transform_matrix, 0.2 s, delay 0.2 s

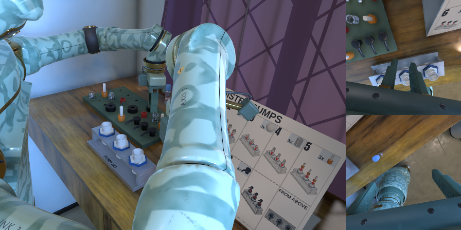R 441 -233 283, 0 0 -100, 0 -100 0, 110. L 512 198 179, 0 -1 -100, -9 -100 1, 24. Base. Camera 275 -570 614, 32 81 -50, 94 -33 8
right matrix: 1.000 0.000 -0.001 0.441 0.000 -1.000 0.000 -0.233 -0.001 0.000 -1.000 0.283; gripper: 0.110
left matrix: 0.996 -0.090 -0.001 0.512 -0.090 -0.996 -0.006 0.198 -0.001 0.006 -1.000 0.179; gripper: 0.024
base: 0.000 0.000 0.000

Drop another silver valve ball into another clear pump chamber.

left matrix: 0.986 -0.169 0.004 0.576 -0.169 -0.986 0.002 0.299 0.003 -0.003 -1.000 0.213
